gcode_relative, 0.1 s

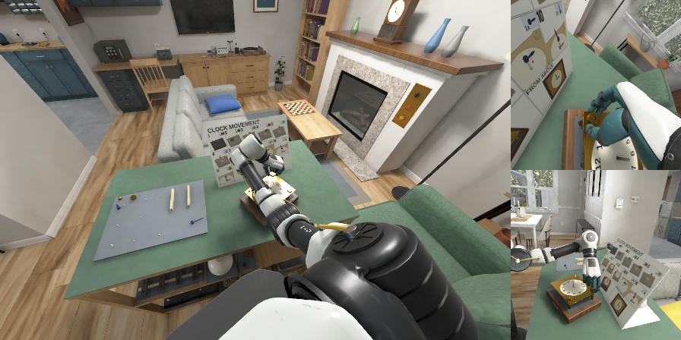R 464 -441 99, 0 0 -100, -36 -93 0, 21, tips 15 27 124, 25 62 126, 6 64 126, -10 42 56, -22 42 51. Base. Head -35 46. Camera 59 -51 698, 57 -40 -72, -58 -81 0

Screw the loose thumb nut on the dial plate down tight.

G91 G1 X-0.2 Y-0.1 Z0.5 A-0.1 B0.1 C12.9 S30.5
M100 (index) -0.2 6.1 -0.9
M100 (middle) 0.0 3.5 -0.8
M100 (ring) 0.1 -0.2 3.1
M100 (little) 0.3 -1.2 1.3
